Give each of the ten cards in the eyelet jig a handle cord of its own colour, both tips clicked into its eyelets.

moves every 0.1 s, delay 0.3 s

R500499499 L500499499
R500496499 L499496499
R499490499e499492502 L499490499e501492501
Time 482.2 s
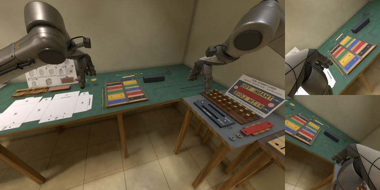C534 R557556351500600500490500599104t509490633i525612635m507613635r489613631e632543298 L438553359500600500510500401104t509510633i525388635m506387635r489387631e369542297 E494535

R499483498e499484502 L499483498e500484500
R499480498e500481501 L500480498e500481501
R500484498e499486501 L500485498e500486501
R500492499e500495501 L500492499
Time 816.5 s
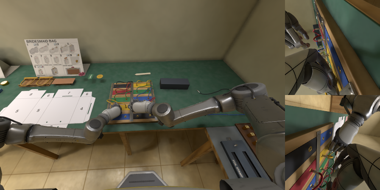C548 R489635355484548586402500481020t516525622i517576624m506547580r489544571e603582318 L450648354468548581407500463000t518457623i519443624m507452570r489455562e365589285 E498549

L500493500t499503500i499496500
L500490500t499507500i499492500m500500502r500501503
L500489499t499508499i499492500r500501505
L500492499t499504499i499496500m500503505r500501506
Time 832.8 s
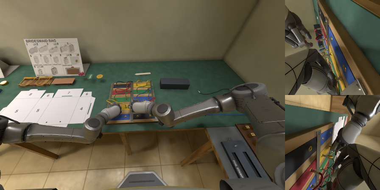C548 R489635354484549586402500481020t516525622i517576624m506547580r489544571e603581318 L450645354468549581407500463000t518457623i519442624m507451568r489454560e365587285 E498549

R510498502498503502500e507497497 L501498499t501490495i502509495m500500501r500500501
R520498505495508504500e513497493 L501499499t499502498i500498498m500500502r500502505
R529497507493512506500 L501498499t497515500i498485500m500501506r500502508
R534497509492513507500 L502496497t497519500i497481500m499501509r500500507
R537497510492515507500 L504489489t497517500i497483501m499501509r500501506
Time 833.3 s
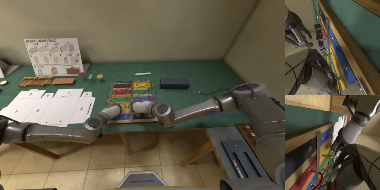C548 R491635355485550585401498484020t516525622i517576624m506547580r489544571e606581316 L450645354468548581407500463000t518457623i520442624m507451568r489454561e365587285 E498549

R537497511492516507500 L507481482t499508500i499493500r500501504
R536496511492516508500e521495484 L507469483501503501500m500500503
R537496511491516508500 L507462488503506501500
R536496511491516508500 L508468491505510501500
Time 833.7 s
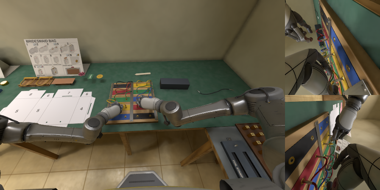C548 R505634359497559581401488505020t516525622i517576624m506547580r489544571e616581309 L451642351468548581407500463022t515475622i517423624m506453578r489456570e364586285 E498549

R536497510491516508500 L509479490507513501500e491485496
R536496511492515507500 L509487491507513502500e493488497
R536497511492515507500 L507491493506510502500
R537496511491516507500 L504495496503506501500
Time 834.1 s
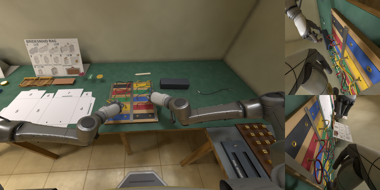C548 R519634363505568573406479526020t516525622i517576624m506547580r489544571e622579304 L454630347474545586404500471023t515477623i517422624m506453580r489456571e361581285 E498549

R538496510491516508500e514486488
R538496507491516508500 L500499499
R538496504492516507500
R538497498491516507500
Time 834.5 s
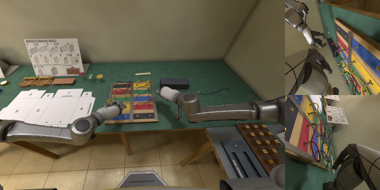C548 R535633368512578561417474549020t516525622i517576624m506547580r489544571e629575298 L458625345486538592401500485023t515477623i517422624m506453580r489456571e359577283 E498549

R539496493491515507500
R540497486491515507500e517480478
R540496481492516507500e517478476
R539497477491516508500
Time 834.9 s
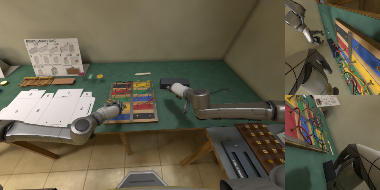C548 R553632369515588545436474573020t516525622i517576624m506547580r489544571e638567288 L458625345486538592401500486023t515477623i517422624m506453580r489456571e359577283 E498549

R539497474491516508500
R539497474491515507500
R540498474491515507500
R541501475491516507500
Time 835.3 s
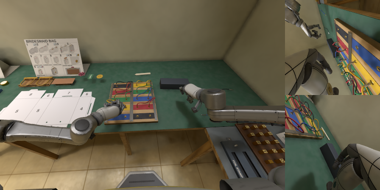C548 R568632362514594532454478586020t516525622i517576624m506547580r489544571e643560280 L457625345486538592401500486023t515477623i517422624m506453580r489456571e359577283 E498549

R541506476491516507500
R539517481491514507500
R536526488493512506500
R528527494495509504500
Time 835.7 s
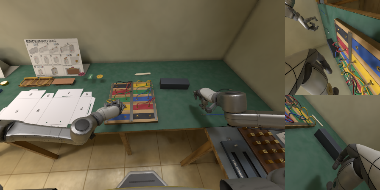C548 R584632351508598517477486596020t516525622i517576624m506547580r489544571e649549267 L457625345486538592401500486023t515477623i517422624m506453580r489456571e359577283 E498549

R520522497496506503500e500506500
R510513498e500503502
Re500501502
hold
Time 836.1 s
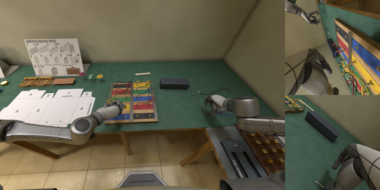C548 R599641345501600505495495600020t516525622i517576624m506547580r489544571e650546260 L457625345486538592401500486023t515477623i517422624m506453580r489456571e359577283 E498549

hold
hold
hold
hold
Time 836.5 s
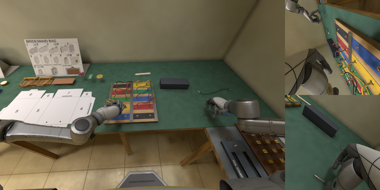C548 R601644344500600503498497600020t516525622i517576624m506547580r489544571e650546260 L457625345486538592401500485023t515477623i517422624m506453580r489456571e359577283 E498549

R498499500 L499499499
R498499500500501500500
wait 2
R499505498t500502500i500498500
R498512497t501505500i501495500
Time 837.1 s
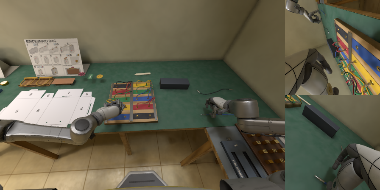C548 R601644345500600503498497600020t516525622i517576624m506547580r489544571e650547261 L457625345486538592401500485023t515477623i517422624m506453580r489456571e358577283 E498549

R498517497
R498517498t501505500i501495500
R499516499t501505500i500495500
R499513498t501505500i500495500
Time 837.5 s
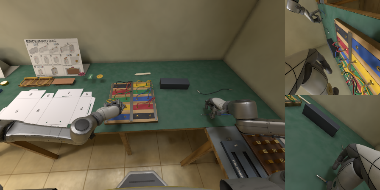C548 R601647344500600503499497600017t516527622i517574624m506547580r489544571e650549261 L457625345486538592401500485023t515477623i517422624m506453580r489456571e359577283 E498549

R499509498t501505500i500495500
R499505499t501505500i501494500 L499499499
Rt501505500i501494500
R500502498t501505500
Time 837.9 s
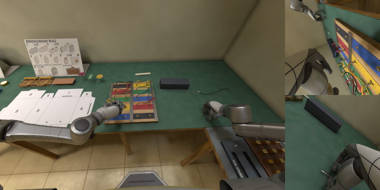C548 R600654344500600503499497600007t517534622i518568624m506546580r489544571e650555262 L457625345486538592401500486023t515477623i517422624m506453580r489456571e358577283 E498549

R500502498t501505500i500495500
Rt501504500i500495500
Rt501504500
Rt500501500i500499500
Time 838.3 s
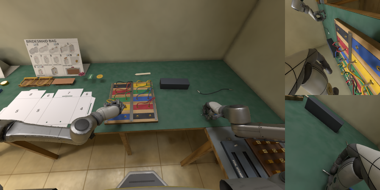C548 R600655344500600504499496600000t518539622i519562624m506546580r489544571e650556262 L457625345486538592401500485023t515477623i517422624m506453580r489456571e359577283 E498549

Rt500504498i500497498m500501499r500500499
Rt500504498i500496498m500500497r500500497
Rt500505498i501495498
Rt500504499m500500497r500500497
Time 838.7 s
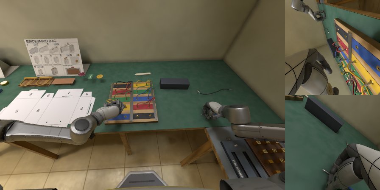C548 R600655344500600504499496600000t518543623i519560624m506546580r489544571e650556262 L457625345486538592401500485023t515477623i517422624m506453580r489456571e359577283 E498549

Rt500505499m500500497r500501497
Rt500505498
Rt501506498i501494498m500500497r500501497
hold
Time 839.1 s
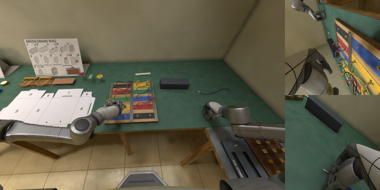C548 R600655344500600504499496600000t518543622i520559623m506547576r489544568e650556262 L457625345486538592401500485023t515477623i517422624m506453580r489456571e359577283 E498549

Rt501508497i501493497m500501497r500501497
hold
R500500498t501509496i501491496m500501497r500501498
R500493498
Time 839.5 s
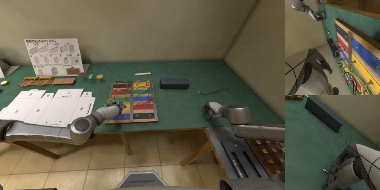C548 R600655344500600504499496600000t518543622i520559623m507547572r489545564e650556262 L457625345486538592401500485023t515477623i517422624m506453580r489456571e359577283 E498549

R499485499
R498476501t501509496m500501498r500500498
R497470502501499499500
R494465505501498499500
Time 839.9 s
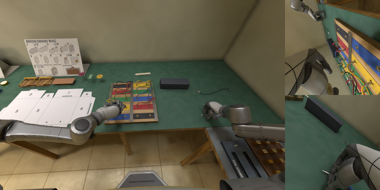C548 R600653344500600503499497600000t518543622i519559623m507548569r489546562e650554262 L457625345486538592401500485023t515477623i517422624m506453580r489456571e358577283 E498549

R492462509500498498500
R487459515500497498500e497478510
R483457520501496498500
R481453522501495497500
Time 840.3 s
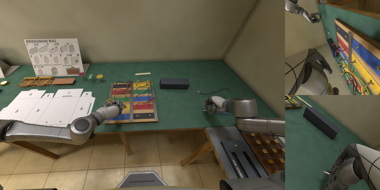C548 R598639346501600504497496600000t518543622i519559623m507549568r489546560e650545261 L457625345486538592401500485023t515477623i517422624m506453580r489456571e358577283 E498549

R480451522501495497500t501509496
R480449521501494497500t501509496
R479448518501494496500t501509496
R479447513502495496500t501509496
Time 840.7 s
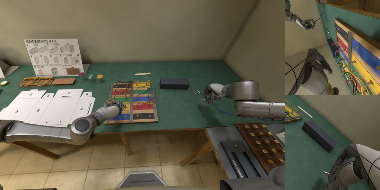C548 R591621355504600505490495599000t518543622i519559623m507549568r489546560e648538266 L457626345486538592401500485023t515477623i517422624m506453580r489456571e359577283 E498549

R478446509502494497500t501509496
R479445505501494497500t501509496
R478445502501494496500t501509496
R477445499502494496500t501510496
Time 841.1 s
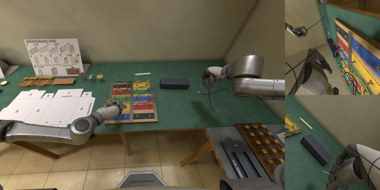C548 R583599362509599508481494598000t518543622i519559623m507549568r489546560e646532271 L457626345486538592401500485023t515477623i517422624m506453580r489456571e359577283 E498549

R474447498502494496500t501510496e491483514
R466455498501493496500t501509496
R456464500501492496500t501509496
R448478503501492496500t501509496
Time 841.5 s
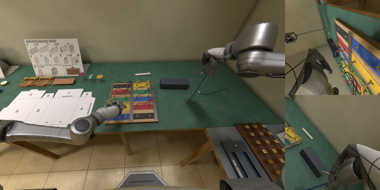C548 R575579362513599511473493596000t518543622i519559623m507549568r489546560e644527274 L457625345486538592401500485023t515477623i517422624m506453580r489456571e359577283 E498549

R444489505502493496500t501509496
R442496503502493496500t501509496e467502551
R441499500502493496500t501509496
R441499497502493496500t501509496
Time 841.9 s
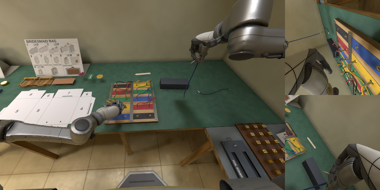C548 R556566364517597514463493593000t518543622i519559623m507549568r489546560e637524287 L457625345486538592401500485023t515477623i517422624m506453580r489456571e359577283 E498549

R441499494502492496500t501509496
R442500492502492496500t500509496
R443500491501492496500t500509496e450497536
R443500490501493497500t500509496e449493531
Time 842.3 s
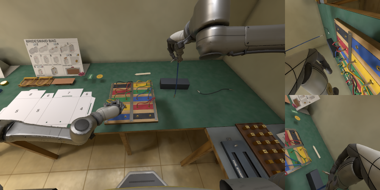C548 R532566364522596518453494588000t518543622i519559623m507549568r489546560e622524307 L457625345486538592401500485023t515477623i517422624m506453580r489456571e359577283 E498549

R443499490502493497500t500510496
R443499490502492496500t500510496
R443500490502492496500t500509496
R444500490502493496500t500509496
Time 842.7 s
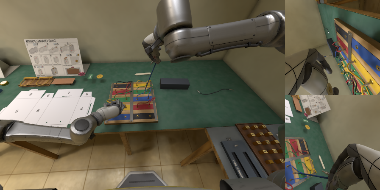C548 R508566361525594523444495582000t518543622i519559623m507549568r489546560e602522323 L457625345486538592401500485023t515477623i517422624m506453580r489456571e359577283 E498549

R446499491502493497500t500509496
R451499491502493497500t500509496e451495508
R457500492501494498500t500509496e457495504
R462499493501495498500t500509496
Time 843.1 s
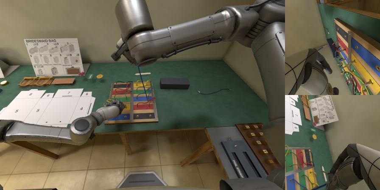C548 R484566357529592528435498576000t518543622i519559623m507549568r489546560e578520332 L457625345486538592401500485023t515477623i517422624m506453580r489456571e359577283 E498549

R467499494501495498500t500510496
R472499495501496499500t500510496
R477499495501497499500t500509496
R483499496501497499500t500509495
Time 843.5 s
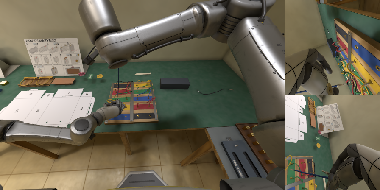C548 R464566355531590532428500570000t518543622i519559623m507549568r489546560e556518334 L458625345486538592401500485023t515477623i517422624m506453580r489456571e359577283 E498549

R489499497t500509495
R495499498t500509496
R499499498t500510496i501492496
Rt500510496
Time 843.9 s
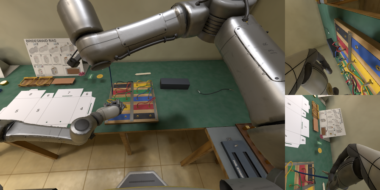C548 R456566354531589533426501567000t518543622i519559623m507549568r489546560e548518334 L458625345486538592401500485023t515477623i517422624m506453580r489456571e359577283 E498549

Rt500510496
Rt500510496
Rt500510496
R503499499t500510495
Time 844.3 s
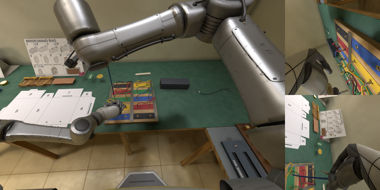C548 R455566353531589534426501567000t518543622i519559623m507549568r489546560e547518334 L458625345486538592401500485023t515477623i517422624m506453580r489456571e359577283 E498549

Rt500509495
R503499499t500509495
Rt500509496
Rt500510496
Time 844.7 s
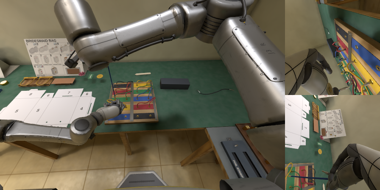C548 R456566353531589534426501567000t518543622i519559623m507549568r489546560e547518334 L458625345486538592401500486023t515477623i517422624m506453580r489456571e359577283 E498549

Rt500510496
Rt500510496
Rt500510496
Rt500510495
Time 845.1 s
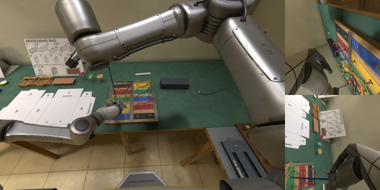C548 R456566353531589534426501567000t518543622i519559623m507549568r489546560e548518334 L458625345486538592401500485023t515477623i517422624m506453580r489456571e359577283 E498549

Rt500510495
Rt500510495
Rt500510496
Rt500510496
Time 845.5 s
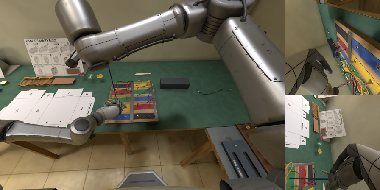C548 R456566353531589534426501567000t518543622i519559623m507549568r489546560e548518334 L458625345486538592401500485023t515477623i517422624m506453580r489456571e359577283 E498549

Rt500510495
Rt500510495
Rt500510495
Rt500510495
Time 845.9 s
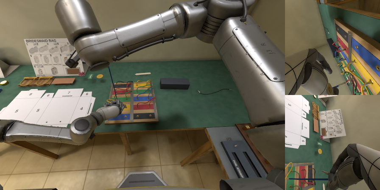C548 R456566353531589534426501567000t518543622i519559623m507549568r489546560e548518334 L458625345486538592401500485023t515477623i517422624m506453580r489456571e359577283 E498549

Rt500510495
Rt500510496
Rt500510496 L501501502t501496500i501503500
Rt500510495 L503505511501500500500t501494500i501505500
Rt500510495 L503508518i501505500
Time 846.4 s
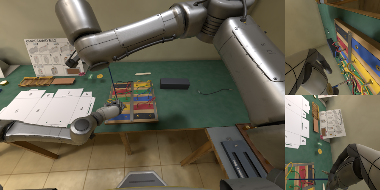C548 R456566353531589534426501567000t518543622i519559623m507549568r489546560e548518334 L458625345486538592401500485023t515477623i517422624m506453580r489456571e359577283 E498549

Rt500510495 L503508522t501494500i500505500
Rt500510495 L501505522t501494500i500505500e506498510
Rt500510495 L500502519t501494500i500505500
Rt500510495 L500500513t501494500i501505500
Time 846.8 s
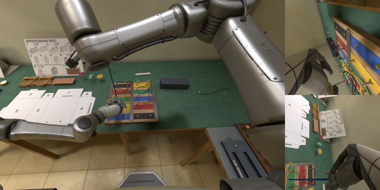C548 R456566353531589534426500567000t518543622i519559623m507549568r489546560e548518334 L458628350486537592401500485015t516471623i518427624m506453580r489456571e361578285 E498549

Rt500510496 L500499507t501494500i501505500
Rt500510496 L500499503501500501500t501494500i501505500
Rt500510495 Lt501494500i500505500
Rt500510495 L501499499500500500500t501494500i500506500
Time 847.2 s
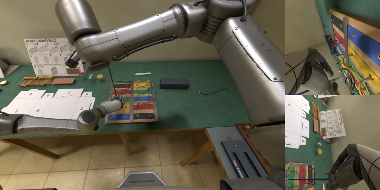C548 R456566353531589534426501567000t518543622i519559623m507549568r489546560e548518334 L458629357487537592401500486006t517465623i518432624m507453580r489456571e362577287 E498549

Rt500510495 Lt501495500i500506500
Rt500510495 Lt500498499i500502499
Rt500510495 Lt500495497i501505496m500500499r500500499
Rt500510495 Lt501491495i502509494m500500496r500500497
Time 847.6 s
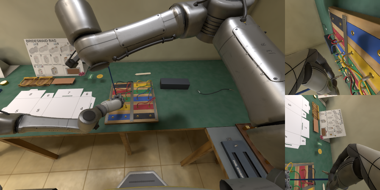C548 R456566353531589534426501567000t518543622i519559623m507549568r489546560e548518334 L458629358486536592401500485000t518457623i519437625m507453580r489456571e363577287 E498549

Rt500510496 Lt501490496i502510495
Rt500510496 Lt501490496m500500497r500500497
Rt500510495 Lt501490497m500500497r500500497
Rt500510495 Lt501490496m500500497r500500497
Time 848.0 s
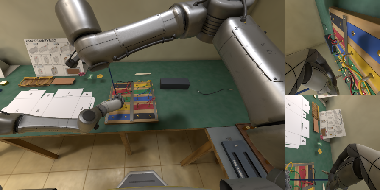C548 R456566353531589534426501567000t518543622i519559623m507549568r489546560e548518334 L458629358486537592401500485000t519456622i519439623m507453578r489456570e363577287 E498549

Rt500510495 Lt501490496m500500497r500500497
Rt500510495 Lt501490496m500500497r500499497
Rt500510495 Lt501493497i501507497m500500497r500499497
Rt500510495 Lt500496498i500505498m500500497r500499497
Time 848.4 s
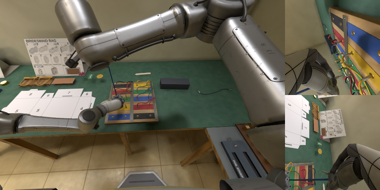C548 R456566353531589534426501567000t518543622i519559623m507549568r489546560e548518334 L458629358486537592401500485000t519456622i519439624m507453573r489456566e363577287 E498549

Rt500510496 L502499499m500499498r500499498
Rt500510496 L503499499i501505498
Rt500510495 Lm500500501r500499500
Rt500510495
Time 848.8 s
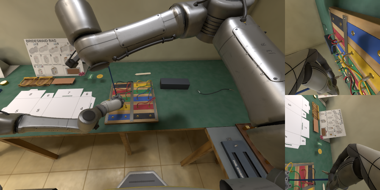C548 R456566353531589534426501567000t518543622i519559623m507549568r489546560e548518334 L458629358486537592401500485000t519456622i519438624m507453570r489455562e363577287 E498549

Rt500510495
Rt499510495
R505506499502498499500t499510495
R511514500504496498500t499510495
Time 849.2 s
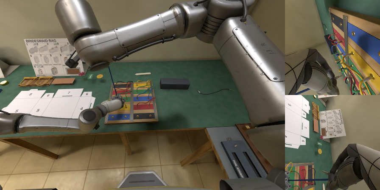C548 R456566353531589534426501567000t518543622i519559623m507549568r489546560e548518334 L458629358486537592401500485000t519456622i519438624m507452570r489454562e363578288 E498549

R518525501507494497500t499510496
R523533502509492496500t499510496
R527541502510491495500t499510495e522521505
R530544503511490495500t499510495
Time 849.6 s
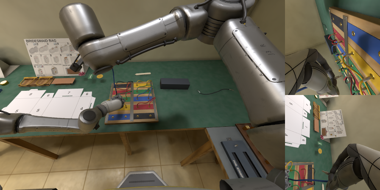C548 R458569354531588537424500565000t518543622i519559623m507549568r489546560e550519334 L458629358486537592401500486000t518456622i519438624m507452570r489454562e363578288 E498549

R531546503511490494500t499510495 L498499494499500500500
R531547503511489494500t499510495 L496501488
R531547503511489494500t499510495e527531501 L492503482497500500500
R531547503511489494500t499510495e527531499 L490505477496500499500
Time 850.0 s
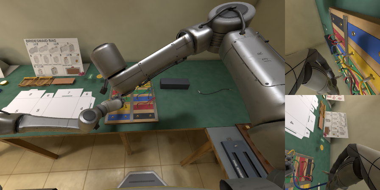C548 R468584356531579553416496555000t518543622i519559623m507549568r489546560e559528336 L458629358486537592401500486000t518456622i519438624m507452570r489454562e363578288 E498549

R530548500512490494500t499510496 L489507473495500499500
R528549496512490494500t499510496e521537496 L488511470495500499500
R522546490510490495500t499510495e512533496 L491515473495500500500
R514542483509491495500t499510495e505532497 L495517478496500500500
